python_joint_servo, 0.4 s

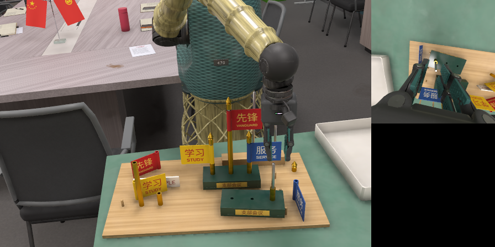R joints 128 -13 24 59 -11 -67 35, 896 131 211, 1 2 -100, -11 -99 -2, 30. Torso joints 558. Base. Camera 1744 -5 765, -87 -9 -48, -6 99 -8
arm.servo_j([2.226, -0.224, 0.419, 1.037, -0.196, -1.177, 0.610])
arm.gripper.move(0.030)
torso.move(0.558)
base.move(0.000, 0.000, 0.000)

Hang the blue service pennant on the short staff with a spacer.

arm.servo_j([2.206, -0.271, 0.472, 1.051, -0.240, -1.156, 0.607])
